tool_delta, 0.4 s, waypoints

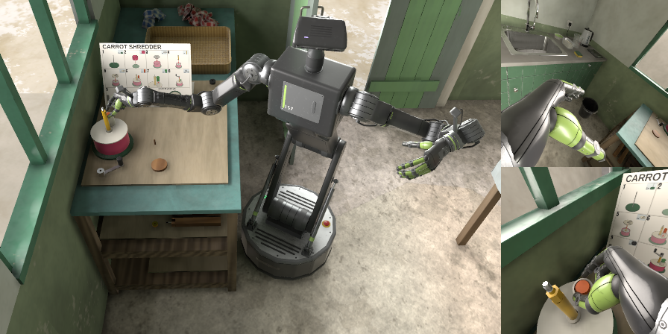R -570 1400 1472, -67 69 -27, -38 0 93, 17, tips 14 25 124, 15 69 125, 6 45 62, -10 43 56, -22 41 51. L 532 1118 998, -81 50 30, 34 -1 94, 96, tips 15 12 123, 21 -106 124, 4 -106 125, -13 -107 122, -28 -104 102. Base. Camera 1575, 2 77 64, 100 -3 0

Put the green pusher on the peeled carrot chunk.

R500501474501499500507t500495500i500505500m500499509r500498507l501498507 B500500500
